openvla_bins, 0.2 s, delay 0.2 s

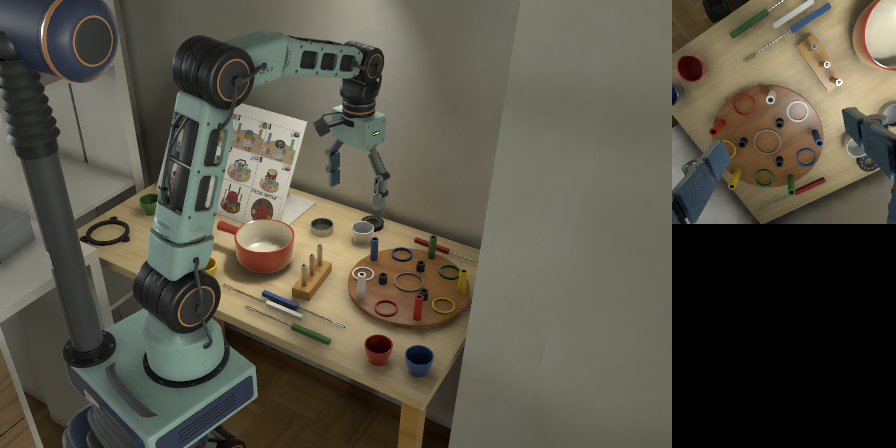R 41 -65 1396, -1 83 55, -69 -41 60, 118. Base. Camera 997, 1 -83 -56

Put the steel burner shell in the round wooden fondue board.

118 123 163 128 131 130 178 128 128 128
